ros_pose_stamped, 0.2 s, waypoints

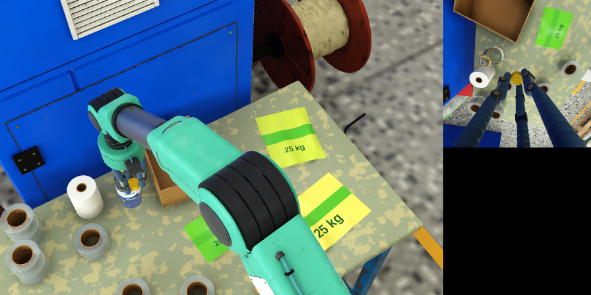R 834 97 240, 0 0 -100, -53 -85 0, 30. Camera 70 262 1521, 48 -27 -83, -51 -86 -2
pose: {position: {x: 0.8339, y: 0.0969, z: 0.2398}, orientation: {x: 0.962, y: -0.274, z: -0.002, w: 0.001}}
gripper: {position: 0.0299}

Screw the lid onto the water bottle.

pose: {position: {x: 0.8859, y: 0.1103, z: 0.2488}, orientation: {x: 0.984, y: -0.177, z: 0.000, w: 0.000}}
gripper: {position: 0.0004}
